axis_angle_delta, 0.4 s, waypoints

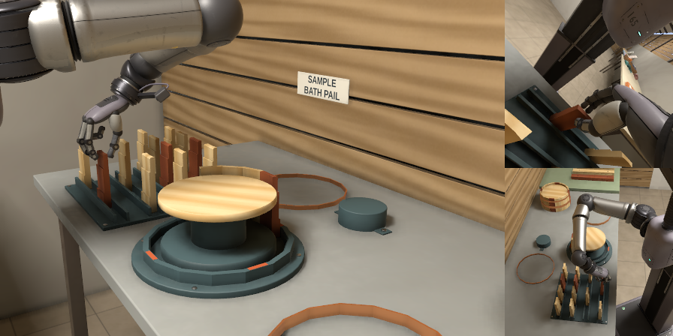R 326 -46 111, -6 3 -100, -87 48 7, 19, tips 13 23 104, 20 55 105, 5 55 105, -8 34 55. Base. Camera -395 -772 380, 84 46 -29, 48 -88 0

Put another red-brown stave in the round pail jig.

position: 0.0 0.0 -0.4; gripper: 0.6; thumb: 0.0 0.7 0.0; index: 0.0 -0.7 0.0; middle: 0.0 -0.7 0.0; ring: 0.0 0.0 0.0
base: 0.0 0.0 0.0
